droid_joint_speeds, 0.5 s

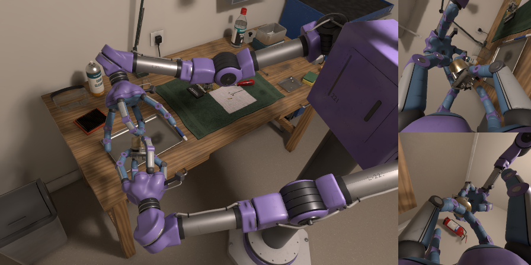R joints 60 11 41 127 -147 -2, 720 -170 286, -16 85 -51, 40 53 75, 3, tips 0 -11 163, 115 0 177, -1 11 164, -116 0 177. L joints 52 -9 30 -127 101 123, 729 -123 250, -3 -100 -1, -95 3 -31, 38, tips 0 27 176, 60 0 179, -8 -31 178, -59 0 178. Camera 782 438 993, -27 -61 -75, -95 30 10

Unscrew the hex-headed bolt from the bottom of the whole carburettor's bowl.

[0.05, -0.02, -0.08, -0.05, -0.01, -0.08, 1.00, 0.000, 0.000, 0.000, 0.000, 0.000, 0.000, 0.000, 0.000, 0.000, 0.000, 0.000, 0.000, 0.00, 0.00, 0.00, 0.00, 0.00, 0.00, 0.88, 0.000, 0.000, 0.000, 0.000, 0.000, 0.000, 0.000, 0.000, 0.000, 0.000, 0.000, 0.000]
